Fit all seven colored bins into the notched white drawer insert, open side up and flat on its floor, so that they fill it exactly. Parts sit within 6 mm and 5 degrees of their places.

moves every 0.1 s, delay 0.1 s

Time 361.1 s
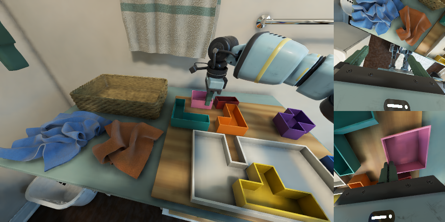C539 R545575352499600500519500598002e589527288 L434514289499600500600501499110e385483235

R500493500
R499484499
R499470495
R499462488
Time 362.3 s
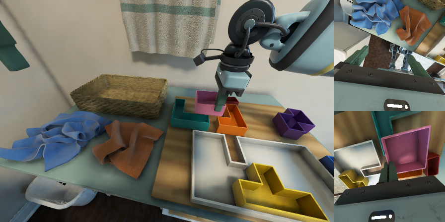C539 R540559316499600501519500598002e607518276 L434514290499600500600501499110e385484235

R494501449
R494502450499500500500e511495490
R494509456e507497493
R495516466e505500496
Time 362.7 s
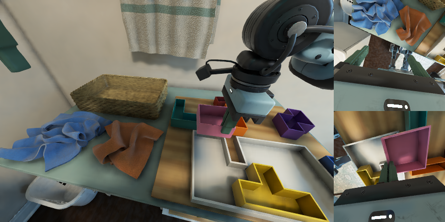C539 R537559295499600500519500598002e611516272 L434514290499600500600501499110e385484235

R498517481e504505499
R499514493e503506501
R499509499
hold
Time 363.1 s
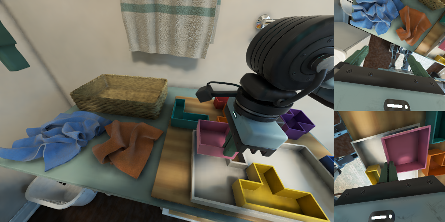C539 R536566288499600500519501598002e612518272 L434514290499600500600501499110e385483235

hold
hold
hold
R499502499
R498505499
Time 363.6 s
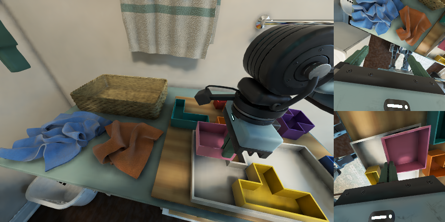C539 R536567287499600500519501598002e612518273 L434515290499600500600501499110e385484235

R499509500
R500511500
R500513501
R500513501
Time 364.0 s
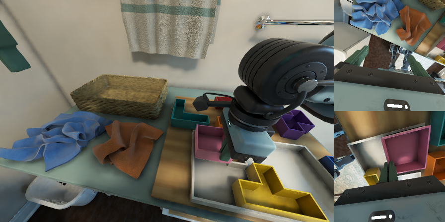C539 R536571287499600500519501598002e612521273 L434514290499600500600501499110e385484235

R500510501
R500507501
hold
R500502500
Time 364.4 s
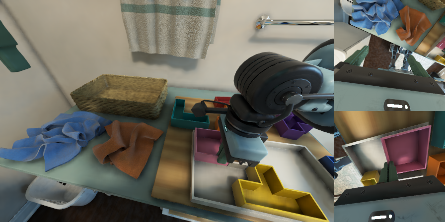C539 R536574288499600500519500598002e612522274 L434515290499600500600501499110e385484235

hold
hold
R500502500500500500520
hold
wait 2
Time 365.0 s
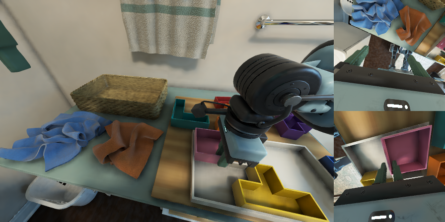C539 R536575288499600500519500598022e612523274 L434515290499600500600501499110e385484235

R500495500
R500488500
R497479505
R491470515e488484503
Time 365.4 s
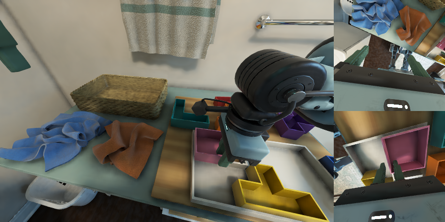C539 R535571288499600500519500598022e611521274 L434514290499600500600501499110e385484235

R484473527e477484509
R477486538e471493516
R474497544e466498519
R473501546
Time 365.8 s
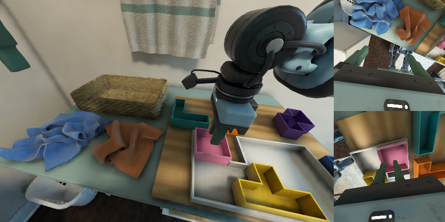C539 R528562301499600499519501598022e600516280 L434514290499600500600501499110e385484235

R474503544
R476505540
R482507532
R489509520
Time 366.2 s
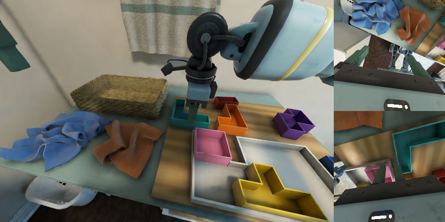C539 R517564319499600499519501598022e585518286 L434514290499600500600501499110e385484235

R495508510
hold
hold
R500500500
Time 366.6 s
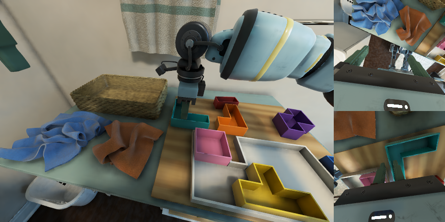C539 R515566323499600500519501598022e583519287 L434514290499600500600501499110e385484235

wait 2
R499505500
R499511499
R500517499
R500519500
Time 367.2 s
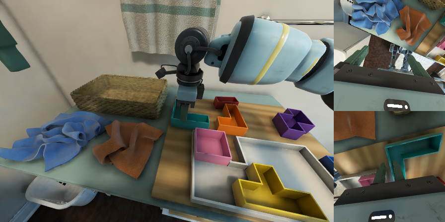C539 R515570323499600500519500598022e584522288 L434514290499600500600501499110e385484235

R500516500
R499511500
hold
R500501500
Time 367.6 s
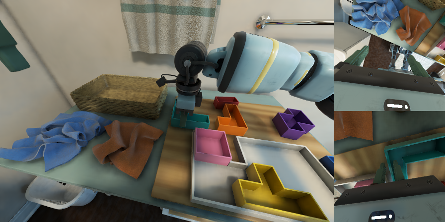C539 R514575323499600500519501598022e584524288 L434514290499600500600501499110e385484235

R500500500500500500478
hold
hold
hold
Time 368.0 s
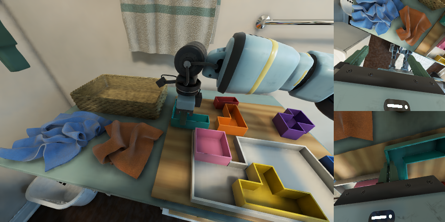C539 R514576323499600500519500598002e584524288 L434514290499600500600501499110e385484235

hold
hold
R500492500
R501481499
R502467499501503500500e501482494
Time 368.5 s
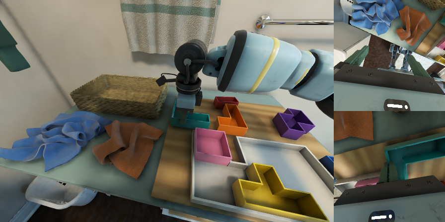C539 R515572323499600499519501598002e584522288 L434514290499600500600501499110e385484235

R505460498501506500500e500478493
R510469497500512500500e505481492
R514484496500516500500e511490493
R516495495500518500500e514496494
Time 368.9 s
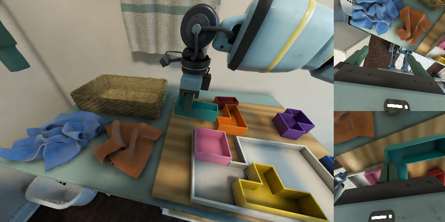C539 R519559322499600500535500594002e586515285 L434514290499600500600501499110e385484235

R516499495499519500500e515498494
R516500495500519500500
R516499495500519500500
R516500495500518500500
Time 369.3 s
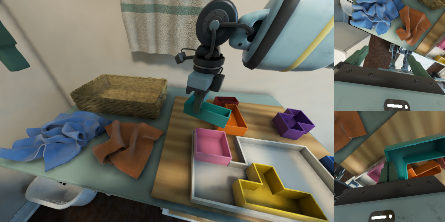C539 R526559319499600500560501580002e593514282 L434514290499600500600501499110e385484235

R515500495500518500500
R515500495500518500500
R516500495499518499500
R516500495499519499500
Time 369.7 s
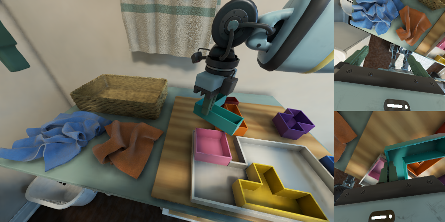C539 R532559317499600500580501560002e599514279 L434514290499600500600501499110e385484235

R515500496500519500500
R515499496500518500500
R516500495500518500500e513496490
R516500495500518500500
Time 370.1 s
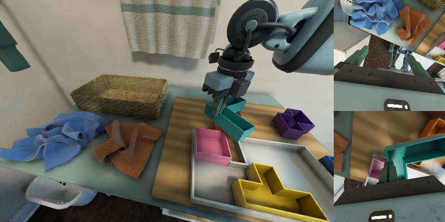C539 R540559315499600500595501532002e605513275 L434514290499600500600501499110e385484235

R516499495500518500500
R515500495500518499500
R515500495500519499500
R515499495500519500500e513506493
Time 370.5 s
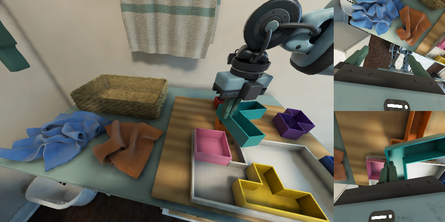C539 R546559313500600500600500507002e611513271 L434514290499600500600501499110e385484235

R516500495499518500500e513509494
R516501495499518500500
R515500495500518500500
R515499495500518499500
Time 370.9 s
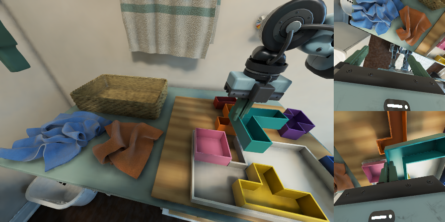C539 R553559311499600500598501479002e617515267 L434514290499600500600501499110e385484235

R516499496500518499500
R516500495500518500500
R516500495500518500500
R516500495499519500500e511508492
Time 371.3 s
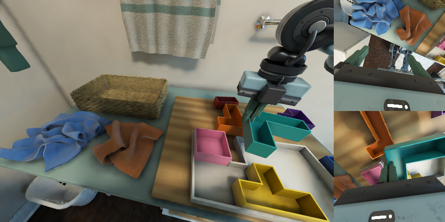C539 R560559309499600500588501453002e621516263 L434514290499600500600501499110e385484235

R515500495499519500500e510509493
R515500495500518499500
R515499495500518499500
R515499495500518500500
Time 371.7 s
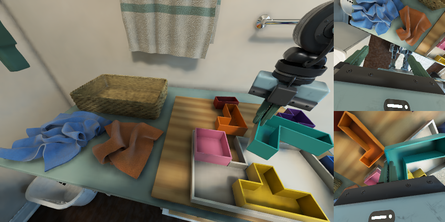C539 R567559307500600500571500430002e626519259 L434514289499600500600501499110e385484235

R516500495500518500500
R516500495499518500500
R515500495499519500500
R515500496500519500500e509511492
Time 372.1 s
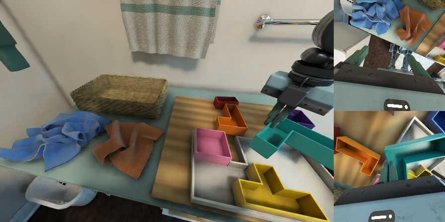C539 R574559304499600499549500413002e630521254 L434514289499600500600501499110e385484235

R516500495500518499500e510510490
R516500495499518499500
R515499495500518500500
R515500495500518500500
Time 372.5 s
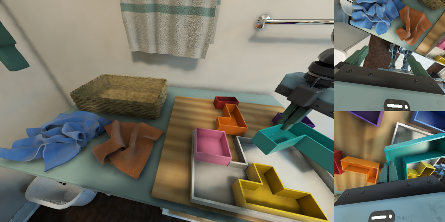C539 R581559302499600500519500402002e634524249 L434514289499600500600501499110e385483235

R516500495500518500500
R516500496499519500500
R515501496499518500500
R513508496500516500500
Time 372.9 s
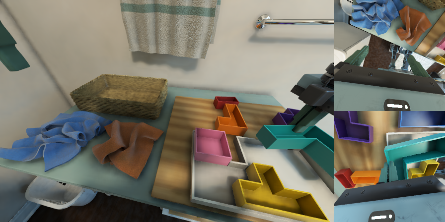C539 R587559300499600499495499400002e637526245 L434514289499600500600501499110e385484235

R511515496500514500500
R507517498500508500500
R503515499
R500508500
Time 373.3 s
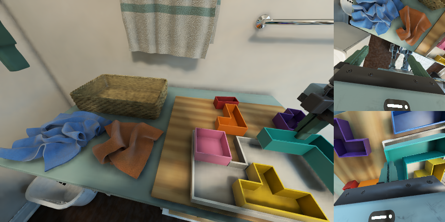C539 R591566299499600500481500402002e639530241 L434514289499600500600501499110e385484235

hold
hold
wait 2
R501501499500501499500
R502504499
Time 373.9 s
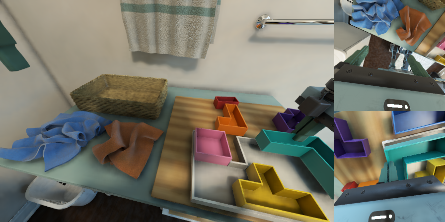C539 R591567299500600500481500402002e639530241 L434514289499600500600501499110e385484235

R501508500
R501511500
R502513501
R503513502
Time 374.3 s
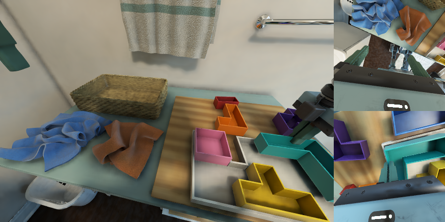C539 R591571299500600500481500402002e640532241 L434514289499600500600501499110e385484235

R502510501
R500506501
R499503500
hold
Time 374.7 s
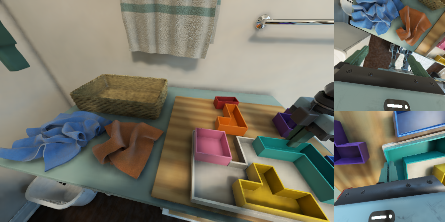C539 R592574300501600500481500402002e640533241 L434514289499600500600501499110e385484235

R500501500
hold
R500501500500500500520
hold
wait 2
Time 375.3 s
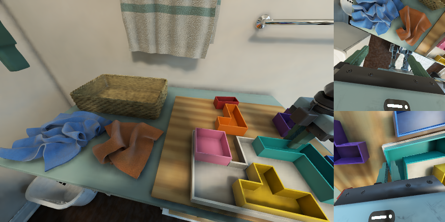C539 R592574299501600500481500402022e640533240 L434514289499600500600501499110e385484235

R500499500
R500494500e499495500
R501487499e499492499
R505478497
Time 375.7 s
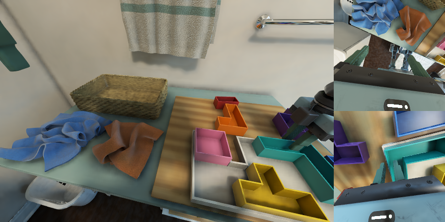C539 R592573299501600500481500402022e640531240 L434514289499600500600501499110e385483235

R512473493
R523481485500501500500e508508482
R532494479e511516473
R533503479e511518471
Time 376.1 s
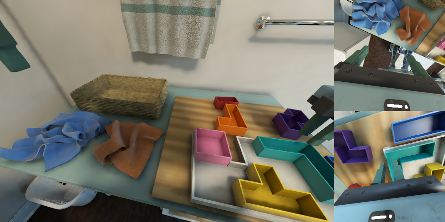C539 R601564293500600500480500402022e643534233 L434514290499600500600501499110e385484235

R528505482500501500500
R519505488
R511503493
R505501497
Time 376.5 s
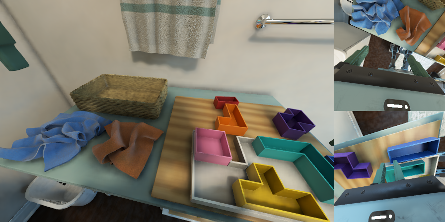C539 R610565288500600500479500402022e645538224 L434514289499600500600501499110e385483235

hold
hold
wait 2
R500505500499500500500
R501511500
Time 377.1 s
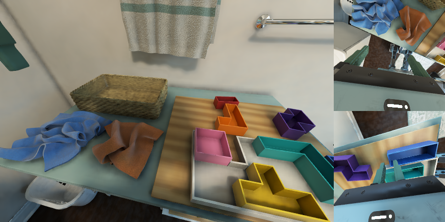C539 R611566287500600500479500402022e645538224 L434514289499600500600501499110e385483235

R502516500
R501518500
R500516500
R500511500
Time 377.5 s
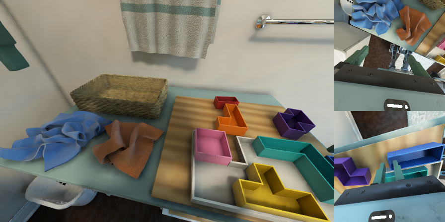C539 R611573287501600499479499402022e645540222 L434514289499600500600501499110e385483235

R500505500
hold
R500500500
R500500500500499500478
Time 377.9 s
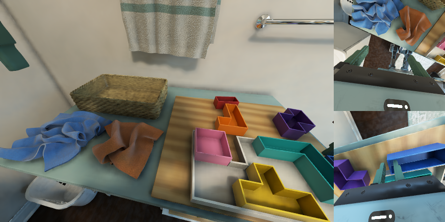C539 R611575287501600499479499402022e645541222 L434514289499600500600501499110e385483235

hold
R500500500500500500500
hold
hold
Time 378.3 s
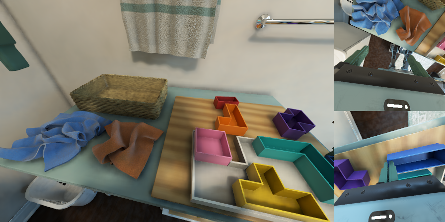C539 R611575287501600499480499402002e645541222 L434514289499600500600501499110e385483235

hold
R500496500
R500488500
R497476500500499500500
R493463500500497500500
R484464499500492500500
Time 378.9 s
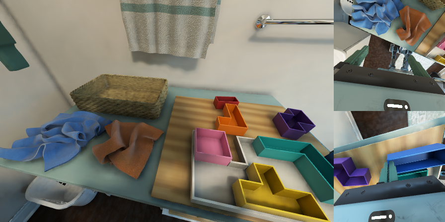C539 R610567287500600499481500402002e645538225 L434514289499600500600501499110e385483235

R472477499500486500500
R465490499499483500500
R463496499499482500500
R463499498500481500500e493488518
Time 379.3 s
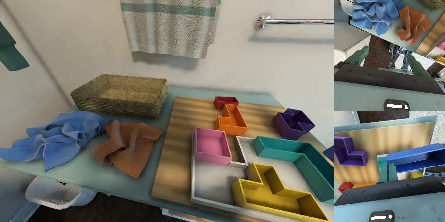C539 R598558287501600499502499400002e642533234 L434514289499600500600501499110e385483235

R463500498500481501500
R463500499500482501500
R463501499499482501500
R463500499500482500500
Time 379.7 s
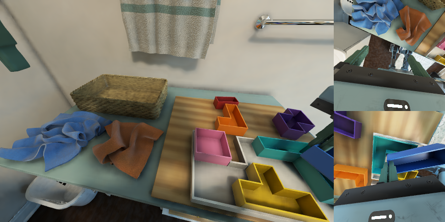C539 R581559287500600500530499404002e638529243 L434514290499600500600501499110e385484235

R463500499500481500500
R463500499500481501500
R464500499500482501500e481487524
R463500499500482500500
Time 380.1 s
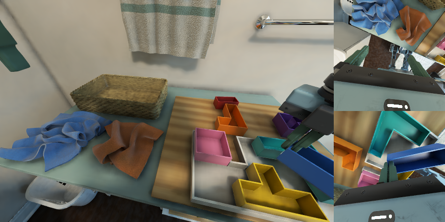C539 R565559286500600500555500417002e631524255 L434514290499600500600501499110e385484235

R463500499500482500500
R463500499500482501500
R463500499500482501500
R463500499500482500500
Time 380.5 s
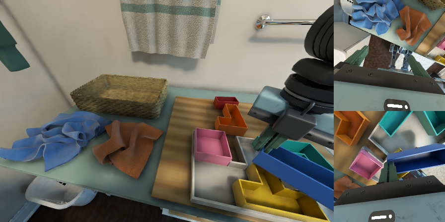C539 R549559286500600500576500435002e620520266 L434514289499600500600501499110e385483235

R464499499500482500500
R463499499500482500500e468492522
R463500499500482500500e468492520
R465501499500482501500e469496518
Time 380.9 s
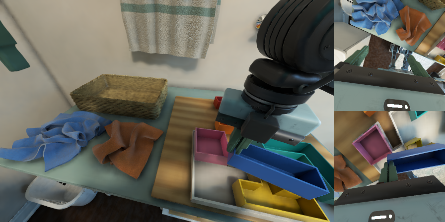C539 R532558285500600500591500458002e606517276 L434514289499600500600501499110e385483235

R468502499500484501500e471497515
R474504499500488500500e477499512
R483506500500492500500
R492506500500496500500
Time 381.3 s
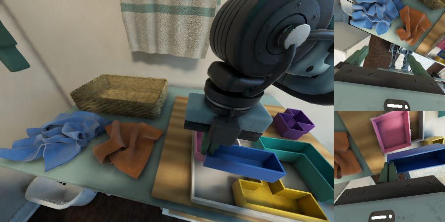C539 R519560285499600499598500479002e596517282 L434514289499600500600501499110e385484235

R498503500
hold
hold
hold
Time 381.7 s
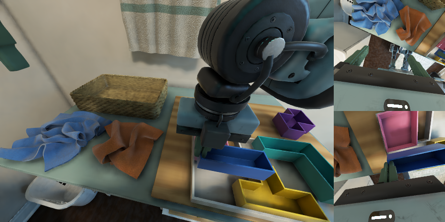C539 R518561285499600500598501481002e595517282 L434514289499600500600501499110e385483235

hold
R500502501501500500500
R500504501
R500508500
R500512500
R500517500
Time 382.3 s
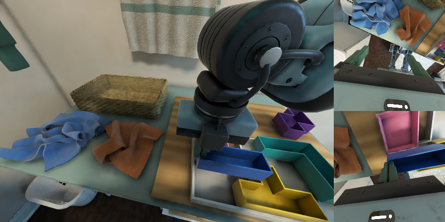C539 R518565285499600500598501481002e595519283 L434514289499600500600501499110e385483235

R500519500
R500518501
R500514501
R500510501
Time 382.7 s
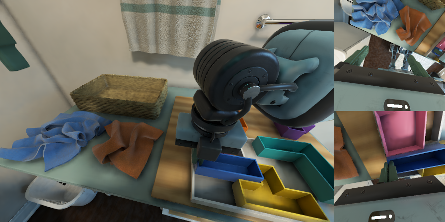C539 R518571285499600500598501481002e596523284 L434514289499600500600501499110e385483235

R500507500
R500504500
R500501500
hold
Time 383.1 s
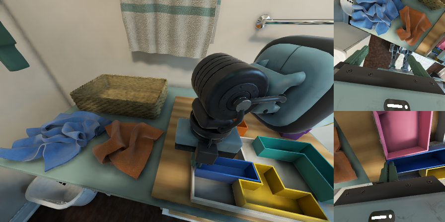C539 R518574285499600500598501481002e596524284 L434514289499600500600501499110e385483235

hold
R500501500500500500520
hold
R500500500
hold
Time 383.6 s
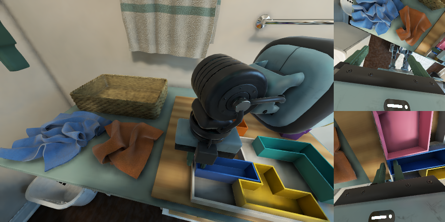C539 R518574285499600500598501481022e596524284 L434514289499600500600501499110e385484235

R500495500
R500487500
R506478502
R518470506
